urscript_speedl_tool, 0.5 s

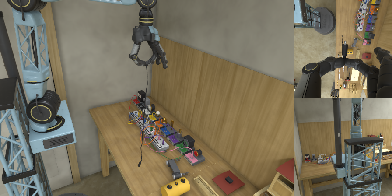R 2 292 860, 0 100 0, 87 0 49, 0, tips 0 -7 158, 30 94 176, 0 12 160, -30 95 176. Base. Camera 973, 2 47 88, 100 -5 0

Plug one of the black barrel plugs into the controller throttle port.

speedl(in_tool([0.087, 0.000, 0.144, -0.01, 0.00, 0.00]), a=5)
rq_move(254)
set_thumb([0.000, 0.000, 0.000])
set_index([0.000, 0.000, 0.000])
set_middle([0.000, 0.000, 0.000])
set_ring([0.000, 0.000, 0.000])
set_base([0.000, 0.000, 0.000])
